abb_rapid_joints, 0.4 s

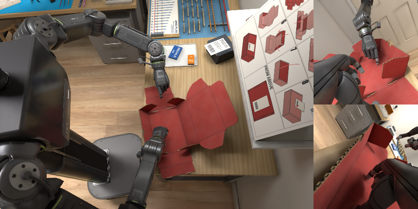R joints 33 37 -79 101 -137 35 152, 388 -33 814, 27 -1 -96, 5 100 0, 40, tips 9 4 104, 11 75 105, 5 37 61, -8 34 55, -18 33 49. L joints 31 52 -57 90 112 -56 -73, 413 167 894, -13 -27 -95, -11 96 -26, 41, tips 13 -2 99, 12 -77 99, 5 -36 63, -8 -34 56, -18 -33 50. Torso joints 840. Base. Camera 409 -300 1723, -2 44 -90, 98 -16 -10
T_ROB_R: MoveAbsJ [33.0,37.1,-78.7,100.5,-136.6,35.1,152.0], vmax, fine, tool0;
T_ROB_R: g_MoveTo 39.7;
T_ROB_R: Set_thumb [9.3,3.7,104.3];
T_ROB_R: Set_index [11.3,75.2,104.9];
T_ROB_R: Set_middle [5.2,36.7,60.9];
T_ROB_R: Set_ring [-7.9,34.0,54.6];
T_ROB_R: Set_little [-18.2,32.8,49.2];
T_ROB_L: MoveAbsJ [31.2,51.9,-56.6,90.4,111.7,-56.4,-73.4], vmax, fine, tool0;
T_ROB_L: g_MoveTo 41.5;
T_ROB_L: Set_thumb [13.1,-2.5,98.6];
T_ROB_L: Set_index [12.5,-76.7,99.0];
T_ROB_L: Set_middle [5.2,-36.5,62.6];
T_ROB_L: Set_ring [-8.4,-33.6,55.7];
T_ROB_L: Set_little [-17.5,-33.1,50.3];
Set_torso [839.8];
Set_base [0.0,0.0,0.0];

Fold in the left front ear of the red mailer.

T_ROB_R: MoveAbsJ [33.1,36.5,-79.3,98.5,-135.5,34.0,150.9], vmax, fine, tool0;
T_ROB_R: g_MoveTo 39.3;
T_ROB_R: Set_thumb [12.5,3.7,104.8];
T_ROB_R: Set_index [12.4,75.2,105.3];
T_ROB_R: Set_middle [5.2,36.8,60.3];
T_ROB_R: Set_ring [-7.9,34.0,54.7];
T_ROB_R: Set_little [-18.1,32.8,49.3];
T_ROB_L: MoveAbsJ [27.9,47.1,-51.8,76.3,123.4,-64.4,-88.2], vmax, fine, tool0;
T_ROB_L: g_MoveTo 41.8;
T_ROB_L: Set_thumb [12.7,-2.3,97.7];
T_ROB_L: Set_index [12.5,-76.8,99.0];
T_ROB_L: Set_middle [5.2,-36.7,63.1];
T_ROB_L: Set_ring [-8.5,-34.3,55.7];
T_ROB_L: Set_little [-17.2,-33.1,50.4];
Set_torso [839.0];
